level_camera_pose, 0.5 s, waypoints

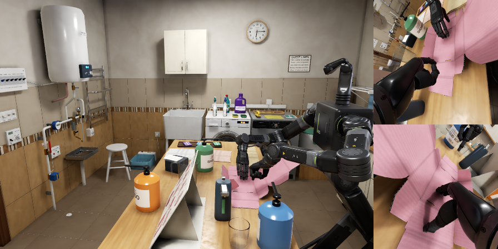R 355 662 1449, -1 100 -3, -13 -3 -99, 96, tips 16 -13 122, 21 106 124, 4 106 125, -12 107 122, -27 103 103. L 352 566 1131, -8 99 -8, 44 -4 -90, 0, tips 33 -78 95, 29 -110 122, 5 -40 64, -10 -38 58, -22 -38 54. Base. Camera 1537, 0 23 97, 100 1 0
R589665612499600497487497401096t500500500i500500500m500500500r500500500l500500500 L588641533492599492544496410000t500500500i500500500m500500500r500500500l500500500 B500500500

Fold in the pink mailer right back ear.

R590669612500600498486498401089t503506502m498492502l500502500 L609655525477597500536508407000
